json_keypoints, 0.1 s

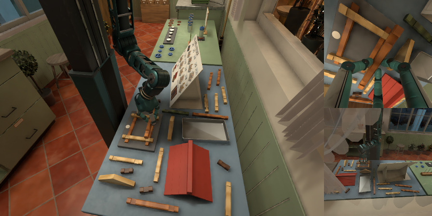R 166 -134 94, 12 0 -99, 99 -1 12, 20, tips 0 -22 153, 14 8 152, -14 8 152. Base. Camera 309 -601 666, -14 69 -71, 99 17 -3
{"arm": {"points": [151.7, -133.4, 213.7, 145.7, -133.4, 92.2, 185.4, -133.6, 96.8], "thumb": [0.0, -22.3, 153.3], "index": [13.9, 8.0, 152.2], "middle": [-14.3, 8.3, 152.2]}, "base": [0.0, 0.0, 0.000]}

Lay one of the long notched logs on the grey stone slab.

{"arm": {"points": [153.3, -133.5, 208.1, 154.4, -133.5, 87.4, 179.3, -133.7, 90.3], "thumb": [0.0, -15.3, 150.4], "index": [12.7, 3.9, 150.8], "middle": [-13.1, 4.2, 150.7]}, "base": [0.2, 0.0, 0.000]}
